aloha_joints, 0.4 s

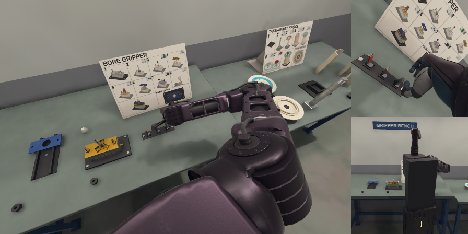R joints 41 62 -72 130 19 -81 88, 410 -211 76, 0 0 -100, 96 -28 0, 15, tips 14 20 90, 14 58 91, 5 36 63, -9 34 55, -18 33 50. Torso joints 759. Base. Camera 108 -45 618, 45 -33 -83, -60 -80 0
[0.714, 1.077, -1.260, 2.267, 0.333, -1.413, 1.533, 0.18, 0.014, 0.020, 0.090, 0.014, 0.058, 0.091, 0.005, 0.036, 0.063, -0.009, 0.034, 0.055, -0.018, 0.033, 0.050, 0.759, 0.000, 0.000, 0.000]

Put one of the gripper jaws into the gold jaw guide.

[0.676, 1.056, -1.275, 2.213, 0.283, -1.369, 1.543, 0.18, 0.014, 0.020, 0.090, 0.014, 0.059, 0.091, 0.005, 0.036, 0.062, -0.009, 0.034, 0.056, -0.018, 0.033, 0.050, 0.759, 0.000, 0.000, 0.000]
